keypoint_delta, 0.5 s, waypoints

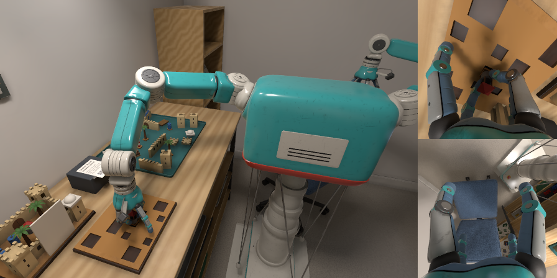R 678 371 956, 0 100 0, -96 0 27, 126, tips 0 -73 123, 72 0 123, 0 72 123, -72 0 123. L -229 589 451, 0 100 -3, -55 -3 -83, 15, tips 0 13 122, 76 0 122, 0 -16 124, -75 0 122. Base. Camera 632, 1 54 84, 100 -1 0

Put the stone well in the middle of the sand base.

R500500500 L495501495516501519499498495t500491495i500500500m500513494r500500500 B500500500
